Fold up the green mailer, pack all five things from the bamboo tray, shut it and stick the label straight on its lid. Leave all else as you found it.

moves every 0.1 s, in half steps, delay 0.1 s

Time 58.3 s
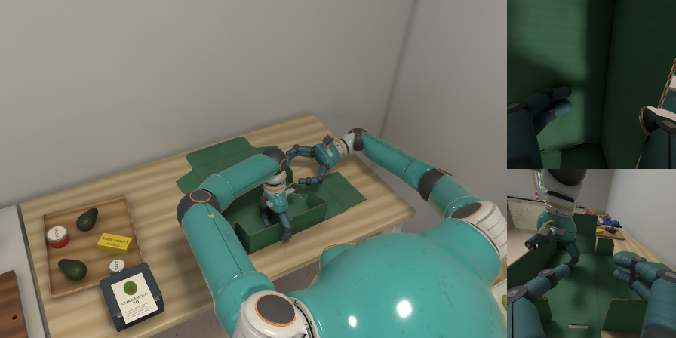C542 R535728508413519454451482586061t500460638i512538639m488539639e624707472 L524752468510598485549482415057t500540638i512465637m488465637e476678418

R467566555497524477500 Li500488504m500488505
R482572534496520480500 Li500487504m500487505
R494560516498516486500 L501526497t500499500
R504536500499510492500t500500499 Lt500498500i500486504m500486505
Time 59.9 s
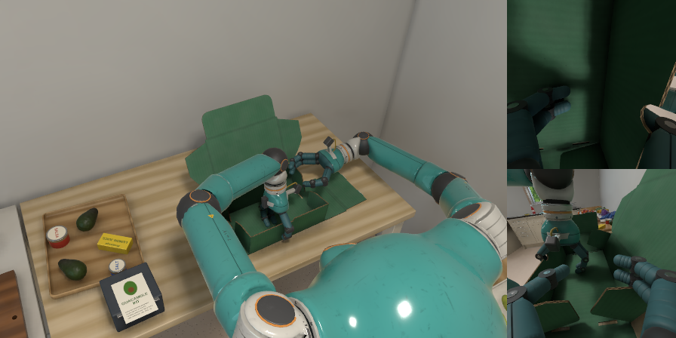C542 R540728500413519454454507589060t500461637i512538639m488538638e636709469 L524751468510598485549482415057t500537636i512463639m488463638e476678418

R520518470
R514518477 Li500482502
R508520483m500498500
R506520493507498506500m500499500
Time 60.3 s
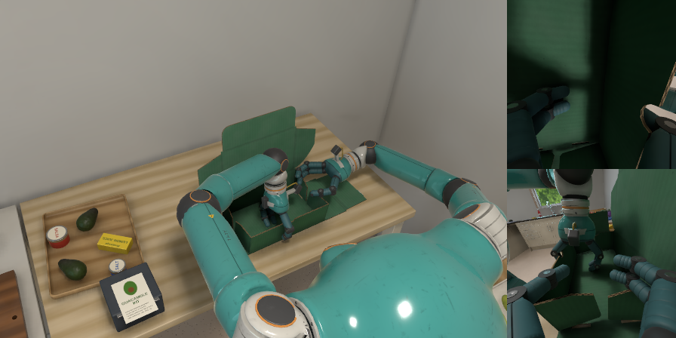C542 R544730492414516452452509587057t500461637i512538639m488533638e643711465 L524751467509598485549482415058t500537636i512462638m488462638e476678418

R504524500516496511500m500501500 Li500482502
R503526501517496510500m500502500 Lm500482503
R503524503514496507500m500502500
R502520506506498504500m500502500
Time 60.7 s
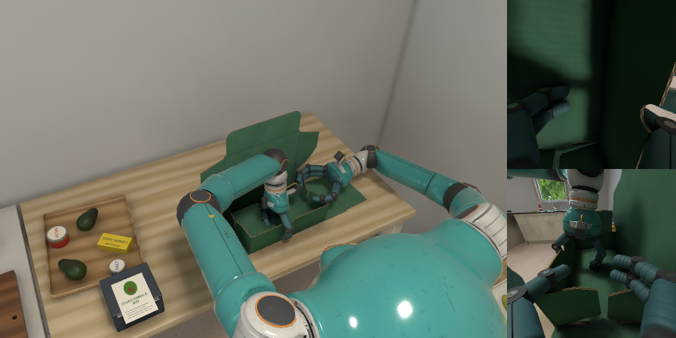C542 R545733490414516451450494586058t500461637i512538639m488535638e643713463 L524751467509598485549482415058t500537636i512462638m488462638e476678418

Rm500502500
Rt500500501m500502501 Lt500499500
Rm500502501 Lt500501500
Rt500502498i500496494m500497494 L499526503
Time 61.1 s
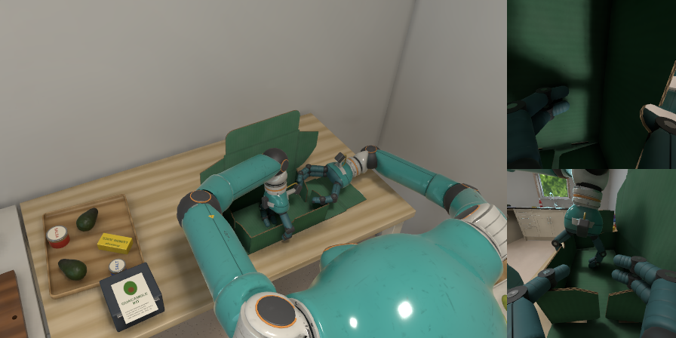C542 R545733491414516451450493586059t500461637i512538639m488537639e643713463 L524751467509598485549482415058t500536636i512461638m488461638e476678418

Rt500512492i500488492m500489492 L500506500
R499518507t500511493i500492495m500493495 L503480497m500484504
Rt500508497i500496500m500496500 L502456495t500501502i500487502
R501516506t500513494i500490494m500490494 L501434493t500502502i500504500m500501500
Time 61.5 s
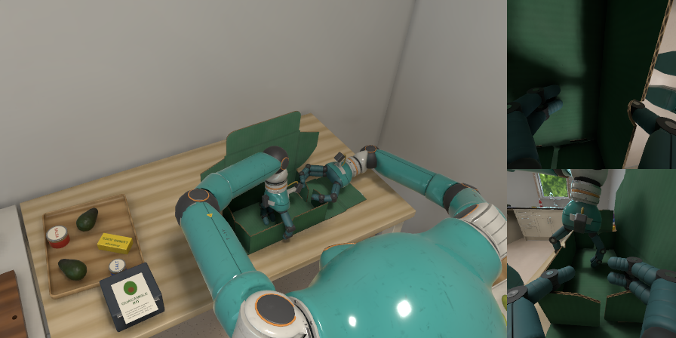C542 R545733491414516451450492586040t500471631i512529633m488528632e643713464 L525746466511598483548480415075t500538636i512446641m488447642e475676418

Rt500518487i500484490m500485491 L498426494i500514498m500512497
R499518503t500516489i500485491m500486492 L492426497499502498500i500515498m500514497
Rt500511495i500490496m500488496 L488428497506512498500m500510498e477452488
R501516502t500501504i500498502m500495500 L487426495515526495500m500505499
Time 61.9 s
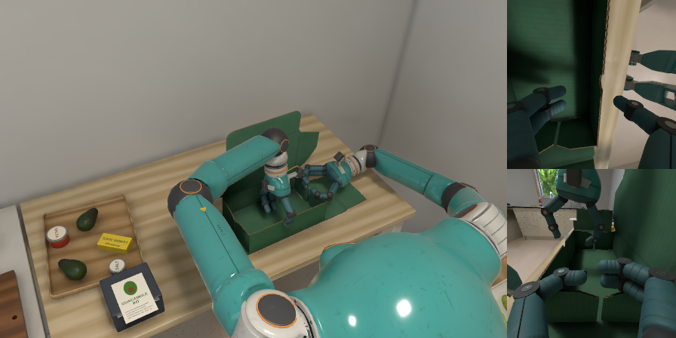C542 R545733492414516451450491586011t500487620i512514624m488517625e642713464 L524732465511598483547480414064t500539638i512459639m488458639e473670417

Rt500495506i500504504m500501502 L487432495524536494500
Rt500491506i500508505m500505504 L484438494527542493500
Rt500491504i500508504m500506503 L475444493529544492500
R502518499t500493502i500506502m500505502 L466450493528544490500
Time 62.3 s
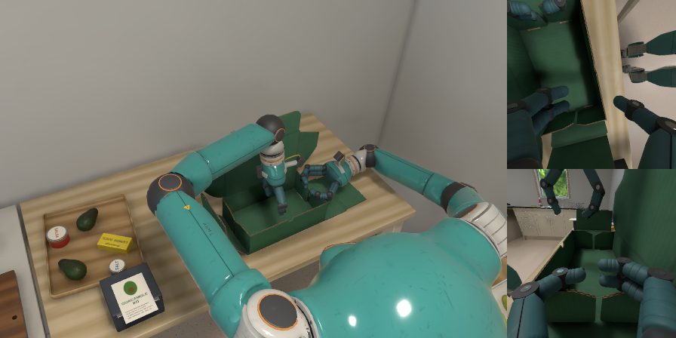C542 R545733492414516451450492586018t500483627i512518628m488518628e642713464 L521717464513599498521496402061t500539638i512461639m488461639e464661411

Rt500495501i500504501m500505501 L453462492529544492500
Rt500496501m500504501 L444474491527544493500
Ri500502500 L439484489527544493500
Rt500497501m500503501 L436492488529544492500
